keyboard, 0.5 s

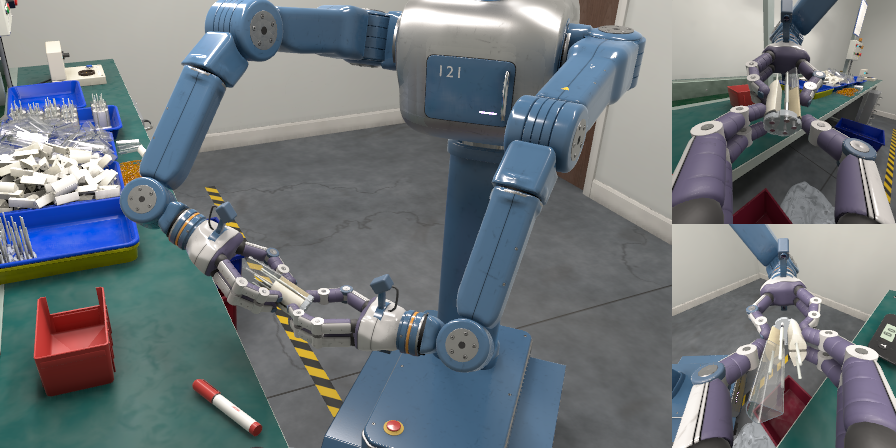R -86 537 812, 84 42 -35, -39 0 -92, 35, tips 0 -26 145, 12 27 146, -12 26 146. L -45 556 794, -92 0 39, 39 0 92, 35, tips 0 26 145, 12 -27 147, -12 -25 147. Camera 668, 0 47 88, 100 0 0

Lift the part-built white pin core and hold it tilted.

R> z9 thumb 0 -8 0 index 0 6 0 middle 0 6 0 L> x15
